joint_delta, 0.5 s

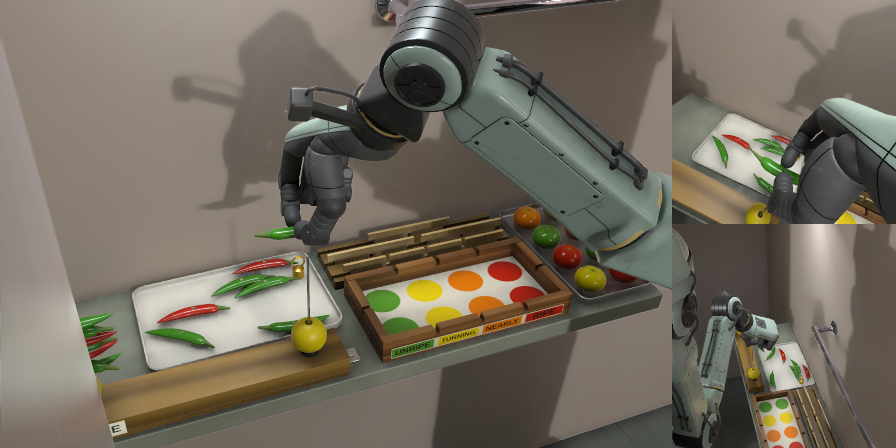R joints -25 -1 128 -22 -98 59, 511 143 871, 10 27 -96, 80 -60 -8, 1, tips 22 42 129, 24 69 131, 8 54 76, -13 52 67. Torso joints 614. Camera 167 623 1296, 43 -70 -57, -85 -53 1

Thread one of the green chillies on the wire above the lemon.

R464484516486486526499t501506497i501494497m500500501r500500501
